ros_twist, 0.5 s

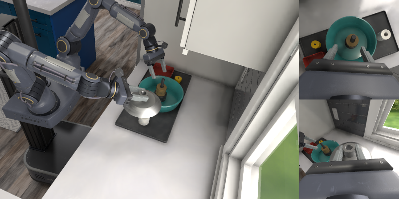R 600 -230 285, 81 45 -38, 49 -87 -1, 37. L 622 86 157, 44 -27 -86, -52 -85 0, 74. Base. Camera 705 -914 955, -8 70 -71, 97 21 10

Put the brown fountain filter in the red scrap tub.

right_twist: {linear: {x: -0.015, y: -0.077, z: 0.017}, angular: {x: 0.01, y: -0.01, z: -0.14}}
right_gripper: {position: 0.027}
left_twist: {linear: {x: -0.008, y: -0.016, z: -0.001}, angular: {x: 0.00, y: 0.00, z: -0.02}}
left_gripper: {position: 0.074}
cmd_vel: {linear: {x: 0.000, y: 0.000}, angular: {z: 0.000}}
